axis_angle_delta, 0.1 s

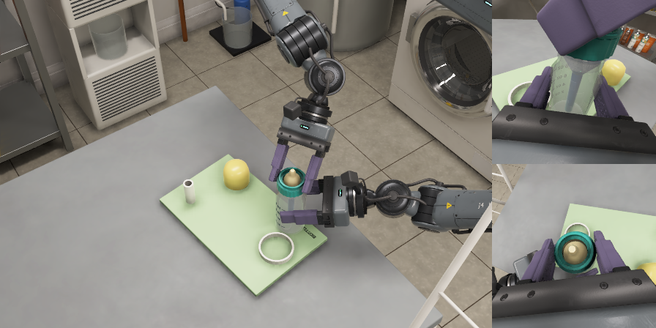R 523 25 960, 62 35 -71, 49 -87 0, 58. L 521 18 882, 75 -64 -17, -65 -76 0, 62. Camera 1011 632 1891, -36 -56 -75, -83 56 -3

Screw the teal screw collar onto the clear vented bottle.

right position: -0.1 -0.1 -0.7; rotation: -0.94 0.12 0.32 0.2; gripper: 4.8
left position: 0.0 0.0 0.0; rotation: 0.28 0.81 -0.51 0.1; gripper: 5.2
